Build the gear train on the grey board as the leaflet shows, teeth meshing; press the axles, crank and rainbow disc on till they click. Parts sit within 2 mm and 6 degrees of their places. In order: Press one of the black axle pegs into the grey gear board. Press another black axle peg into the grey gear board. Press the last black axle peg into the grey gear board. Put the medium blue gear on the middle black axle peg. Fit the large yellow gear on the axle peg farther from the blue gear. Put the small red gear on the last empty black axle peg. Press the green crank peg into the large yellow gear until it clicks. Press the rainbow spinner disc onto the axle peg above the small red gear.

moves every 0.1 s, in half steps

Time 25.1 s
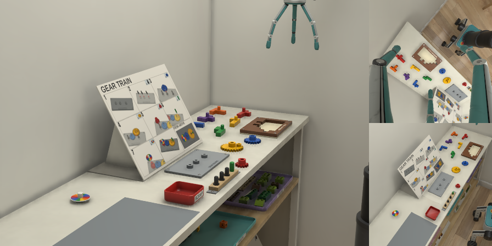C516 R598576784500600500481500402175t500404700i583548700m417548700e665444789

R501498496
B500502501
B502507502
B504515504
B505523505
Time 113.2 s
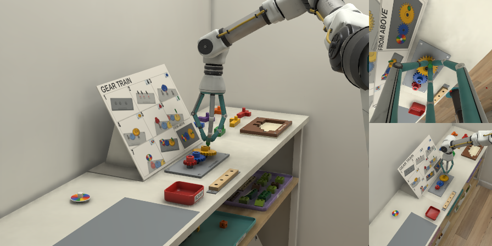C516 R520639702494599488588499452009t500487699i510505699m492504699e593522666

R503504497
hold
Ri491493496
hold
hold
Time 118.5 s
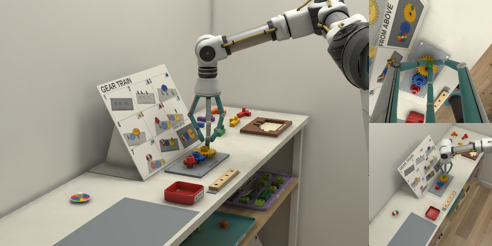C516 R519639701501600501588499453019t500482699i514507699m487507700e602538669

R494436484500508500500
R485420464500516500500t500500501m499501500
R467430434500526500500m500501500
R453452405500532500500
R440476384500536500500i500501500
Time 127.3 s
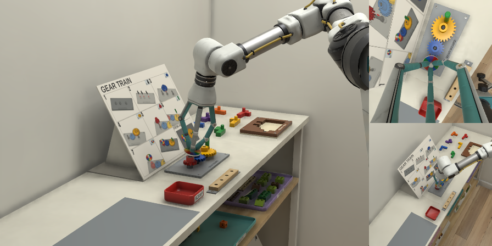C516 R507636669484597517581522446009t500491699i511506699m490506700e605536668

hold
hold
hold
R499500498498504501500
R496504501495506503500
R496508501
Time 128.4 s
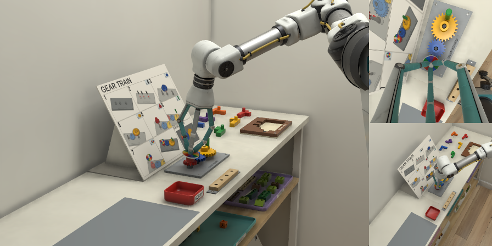C516 R506638670484598514579521443009t500491699i511506699m490506700e604537669

R496498505493500494500
R494498507487500486500
R491498508480500482500
R491500508479500479500
R494500505480500482500i489495496m511495496
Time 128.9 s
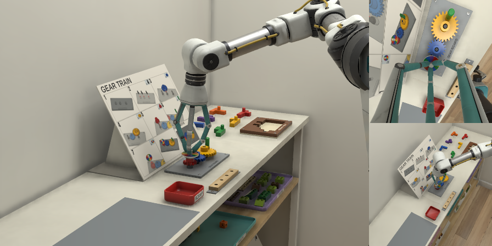C516 R505639671494600504581507441009t500491699i511506699m490506700e599540669

R498502501484500485500
R500502500
R503504497
R503502497
hold
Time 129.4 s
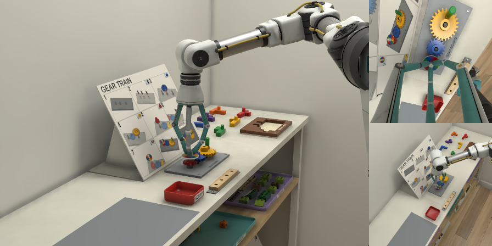C516 R505640671500600498581499441009t500491699i511507699m490506700e595543670

hold
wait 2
R503504497
R503512497
R504518495
R504522495
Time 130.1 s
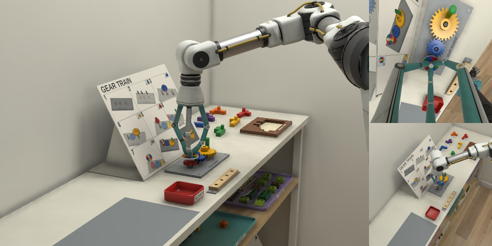C516 R505640671499600499581500441009t500491699i511506699m491506699e595543670

R504524495
hold
R505512497t500508497i491494497m510494496
R505502497499498498500
R502496499
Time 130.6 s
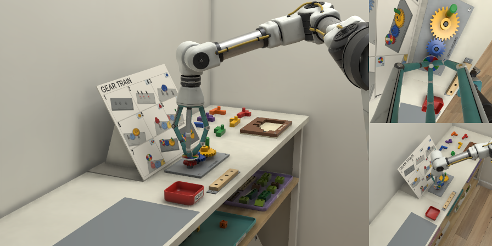C516 R505641671499600499581500441009t500491699i511506699m491505699e595544670

R502490499
hold
R502492499
hold
hold
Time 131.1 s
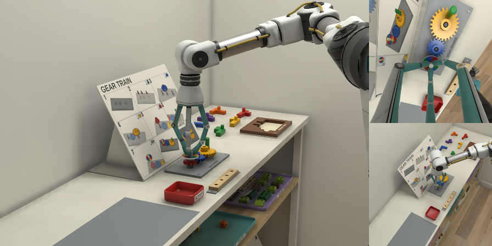C516 R505640671500600498581499442009t500491699i511506699m491505699e595543670

hold
Rt500506498i492496497m508496497
R502498499t500502499i497499499m503498499
Rt500499500i501500500m499500500
R503496497t500499500i501500500m499501500
Rt500498500i502501500m499501500
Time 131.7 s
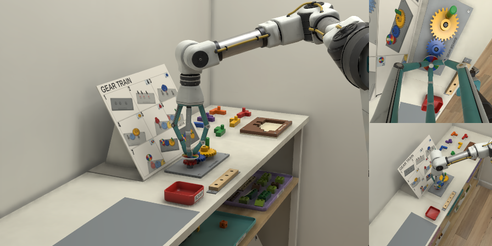C516 R505640671500600498581499442013t500489699i513507699m489506699e595543670

R501490496t500498500i502501500m498501500
R501478498t500493500i505503500m495503500
R501460498t500488500i509506500m490505500
R502430499t500484500i513508500m487508500
R502404499t500482500i515509500m485509500
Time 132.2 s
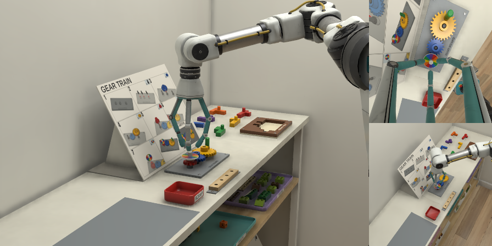C516 R505633671500600498581499441041t500473699i524514699m477513700e596543670

R502396499t500486500i512507500m487507500
R503404497i506504500
R501426496i502501500
R502448499m499501500
R502470499
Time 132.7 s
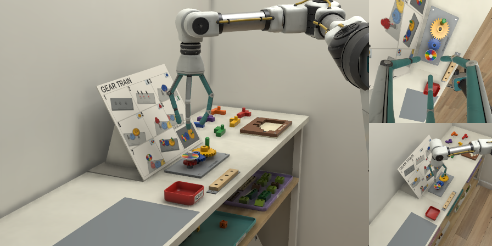C516 R505617671500600498581499442063t500462699i533519699m467519699e598541669

hold
hold
hold
hold
hold
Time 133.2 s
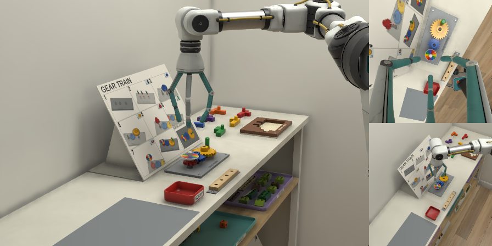C516 R505616671500600498581499442063t500462699i533519699m467519699e598541669

hold
hold
hold
hold
hold
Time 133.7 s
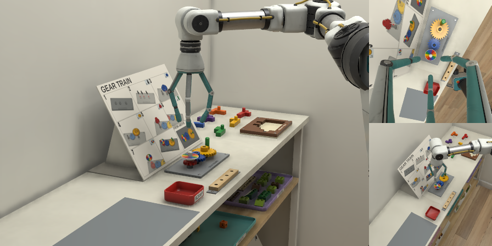C516 R505616671500600498581499442063t500462699i533519699m467519699e598541669

done
